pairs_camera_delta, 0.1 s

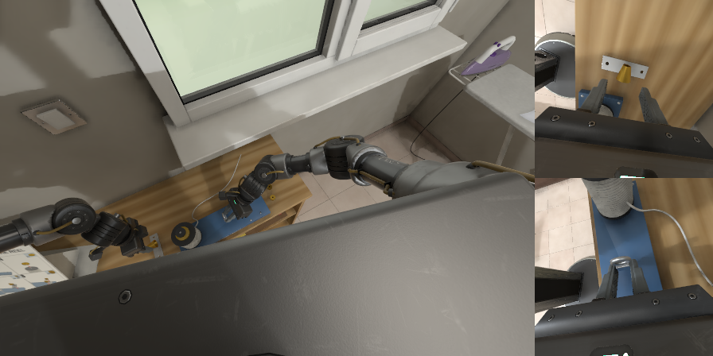R -159 151 794, -56 62 55, -48 -78 39, 21. L -435 229 721, -1 45 89, -49 -78 38, 54. Base. Camera 849, 0 -44 -90

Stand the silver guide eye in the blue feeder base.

R: position x=-3 y=+3 z=+8 rotation rx=+0.1 ry=+0.0 rz=+0.1 grip=-21 | L: position x=+0 y=+0 z=+0 | base forward=+0 left=+0 turn_left=+0.0
